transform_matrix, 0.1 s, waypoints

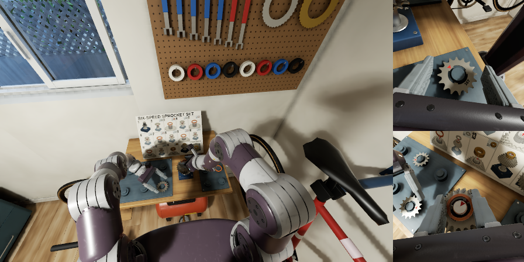R 485 -9 132, 53 52 -67, 70 -71 1, 43. L 414 137 41, -42 -70 -58, -85 52 -1, 80. Base. Camera 23 -11 848, 69 -10 -71, -15 -99 0
right matrix: 0.471 0.702 0.534 0.485 0.473 -0.712 0.519 -0.009 0.744 0.008 -0.668 0.132; gripper: 0.043
left matrix: -0.308 -0.853 -0.420 0.414 -0.494 0.521 -0.696 0.137 0.813 -0.007 -0.583 0.041; gripper: 0.080
base: 0.000 0.000 0.000

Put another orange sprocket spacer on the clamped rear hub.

right matrix: 0.481 0.700 0.529 0.485 0.475 -0.714 0.513 -0.009 0.737 0.005 -0.676 0.125; gripper: 0.036
left matrix: -0.302 -0.855 -0.422 0.411 -0.493 0.519 -0.699 0.135 0.816 -0.003 -0.578 0.036
base: 0.000 0.000 -0.001
